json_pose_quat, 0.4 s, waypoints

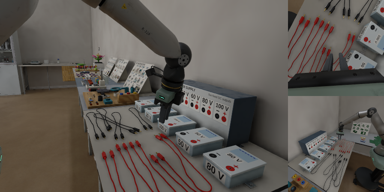R 620 -78 149, 6 27 -96, 91 38 16, 17. Base. Camera 236 -508 375, 55 80 -25, 83 -56 3
{"arm": {"position": [0.620, -0.078, 0.149], "rotation": [0.048, -0.539, -0.831, -0.130], "gripper": 0.017}, "base": [0.000, 0.000, 0.000]}

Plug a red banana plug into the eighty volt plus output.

{"arm": {"position": [0.711, 0.006, 0.057], "rotation": [0.059, -0.677, -0.715, -0.164]}}
